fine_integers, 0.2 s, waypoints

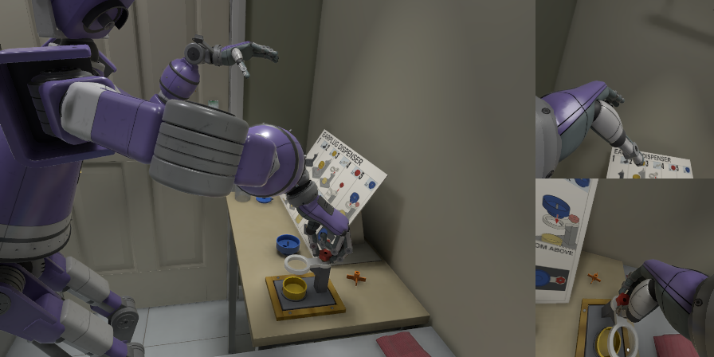R 493 -367 113, 0 1 -100, 72 -70 0, 20, tips 15 30 124, 23 65 125, 6 65 124, -10 40 61. L 563 139 452, 37 -83 -42, -85 -11 -52, 96, tips 15 12 123, 21 -106 124, 4 -106 125, -13 -107 122. Base. Camera 102 -815 532, 43 81 -40, 89 -45 6
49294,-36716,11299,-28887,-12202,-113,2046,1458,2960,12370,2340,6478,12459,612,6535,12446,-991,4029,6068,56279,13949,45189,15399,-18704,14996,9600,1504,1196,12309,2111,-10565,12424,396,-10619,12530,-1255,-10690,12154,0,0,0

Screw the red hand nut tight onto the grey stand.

49436,-36869,11395,-31342,2134,-6,511,1865,6049,11142,2157,5091,12055,564,5183,11888,-991,4130,5815,56300,13981,45156,15373,-18717,15028,9600,1502,1195,12310,2112,-10563,12425,396,-10616,12531,-1257,-10692,12153,15,-25,-1
